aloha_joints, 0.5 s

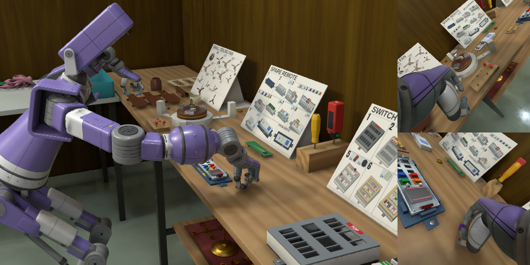R joints 111 49 -77 59 104 -57 -40, 666 -319 2, 0 0 -100, 75 66 0, 1, tips 18 34 106, 20 57 108, 6 44 68, -10 41 59. L joints 146 129 -85 133 96 -78 -1, 291 438 128, 0 0 -100, -100 9 0, 7, tips 17 -31 106, 18 -63 108, 6 -43 74, -10 -41 66. Torso joints 293. Base. Camera 396 -1696 696, 8 94 -34, 99 -10 -3
[2.554, 2.249, -1.488, 2.314, 1.669, -1.356, -0.017, 0.07, 0.017, -0.031, 0.106, 0.018, -0.063, 0.108, 0.006, -0.043, 0.074, -0.010, -0.041, 0.066, 1.942, 0.862, -1.345, 1.022, 1.810, -1.002, -0.698, 0.01, 0.018, 0.034, 0.106, 0.020, 0.057, 0.108, 0.006, 0.044, 0.068, -0.010, 0.041, 0.059, 0.293, 0.000, 0.000, 0.000]

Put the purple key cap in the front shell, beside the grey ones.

[2.554, 2.249, -1.488, 2.314, 1.669, -1.356, -0.017, 0.07, 0.017, -0.031, 0.107, 0.017, -0.063, 0.108, 0.006, -0.043, 0.075, -0.010, -0.041, 0.066, 1.970, 0.874, -1.340, 1.047, 1.796, -1.028, -0.664, 0.00, 0.019, 0.042, 0.103, 0.020, 0.049, 0.104, 0.006, 0.044, 0.064, -0.010, 0.042, 0.057, 0.293, 0.000, 0.000, 0.000]
